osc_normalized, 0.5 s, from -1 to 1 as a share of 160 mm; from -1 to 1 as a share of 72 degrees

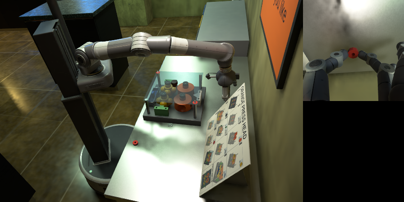R 776 -328 58, 13 -2 -99, 53 85 5, 22, tips 0 -25 175, 30 106 171, 0 21 178, -30 107 170. Base. Camera 294 -1213 863, 5 77 -63, 97 -18 -14

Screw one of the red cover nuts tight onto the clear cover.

[-0.005, -0.003, 0.111, 0.000, 0.000, 0.000, 0.90, 0.000, 0.000, 0.000, 0.000, -0.039, 0.020, 0.000, 0.000, 0.000, 0.000, -0.037, 0.022, 0.000, 0.000, 0.000]
